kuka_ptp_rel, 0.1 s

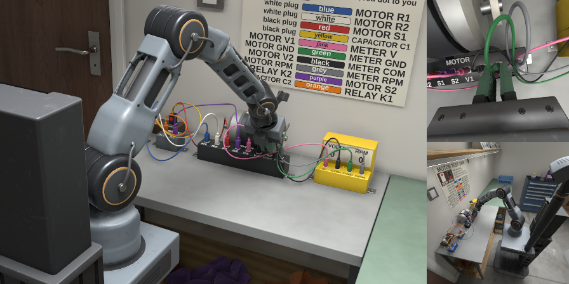R joints 19 30 103 33 20 -49, 592 -146 890, 53 2 -85, 3 -100 0, 10. Torso joints 434. Base. Camera -679 -585 1492, 82 39 -41, 44 -90 3

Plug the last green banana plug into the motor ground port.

PTP_REL {A1 0.00, A2 0.20, A3 0.00, A4 0.30, A5 -0.16, A6 -0.32}
GRIP(0.4)
